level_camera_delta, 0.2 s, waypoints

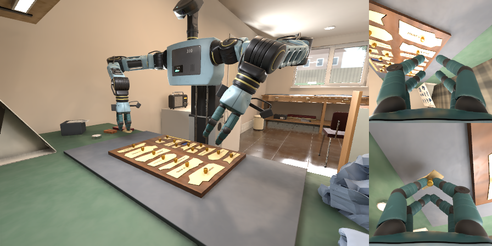R -311 197 837, -1 100 1, 51 1 -86, 7, tips 18 -12 130, 19 11 131, -19 5 128, -19 -6 128. L 79 119 431, -46 88 14, -29 0 -96, 20, tips 19 18 131, 19 -19 131, -19 -18 131, -19 18 131. Base. Camera 281, 0 20 98, 100 0 0

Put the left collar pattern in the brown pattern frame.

R570500485499548499493t500510496i500484493m500491496r500509496 L530470471500500500501i500500500m500500500r500500499 B500500500
